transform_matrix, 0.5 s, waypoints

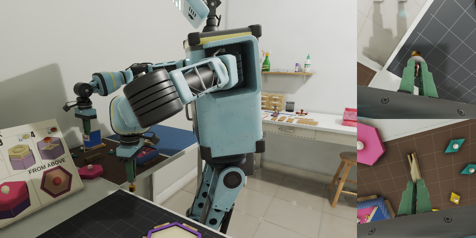R 581 -125 149, 1 0 -100, 80 -60 0, 4. L 308 245 105, 1 0 -100, 24 97 1, 8. Base. Camera 168 977 493, -3 -97 -25, -100 3 -1
right matrix: 0.603 0.797 0.007 0.581 0.797 -0.603 0.004 -0.125 0.007 0.003 -1.000 0.149; gripper: 0.004
left matrix: -0.971 0.238 0.012 0.308 0.238 0.971 0.004 0.245 -0.011 0.007 -1.000 0.105; gripper: 0.008
base: 0.000 0.000 0.000

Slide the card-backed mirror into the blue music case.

right matrix: 0.603 0.798 -0.003 0.582 0.798 -0.603 0.005 -0.218 0.002 -0.005 -1.000 0.236; gripper: 0.000
left matrix: -0.979 -0.204 0.007 0.317 -0.204 0.979 0.006 0.127 -0.008 0.004 -1.000 0.153; gripper: 0.000
